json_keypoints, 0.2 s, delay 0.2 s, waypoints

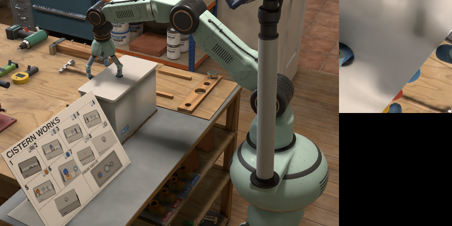R 650 -2 226, 6 -9 -99, 100 -2 6, 105, tips 0 -63 147, 52 30 146, -51 29 147. Base. Camera -378 1398 1162, 39 -74 -55, -88 -47 -1
{"arm": {"points": [643.4, 8.4, 345.4, 587.9, -1.0, 222.4, 712.7, -3.0, 229.8], "thumb": [0.0, -62.7, 146.8], "index": [51.6, 30.3, 146.1], "middle": [-51.1, 29.4, 146.6]}, "base": [0.0, 0.0, 0.000]}

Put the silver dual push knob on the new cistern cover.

{"arm": {"points": [624.6, -30.0, 393.2, 582.4, -44.5, 271.9, 677.9, -35.3, 275.6], "thumb": [0.0, -47.9, 146.9], "index": [36.9, 21.2, 146.6], "middle": [-37.2, 21.1, 146.6]}, "base": [0.4, 0.6, 0.001]}
